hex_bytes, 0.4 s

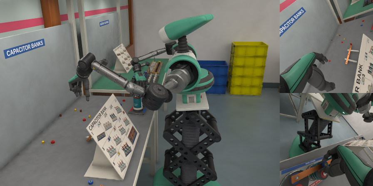R 5 644 1761, -1 100 0, 42 0 -91, 3, tips 8 33 125, 24 57 125, 7 44 69, -10 41 61, -22 41 55. L -291 439 1133, 0 100 0, 65 1 -76, 73, tips 15 -3 125, 24 -91 126, 6 -91 126, -10 -40 66, -21 -39 59. Base. Camera 784, -1 36 93, 100 3 0

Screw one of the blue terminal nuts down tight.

800800800800800800FFF83D80B7E97CB8038018008008008008008008008008008008008008008008003DD800800800800800800800800800800800800800800800800800800
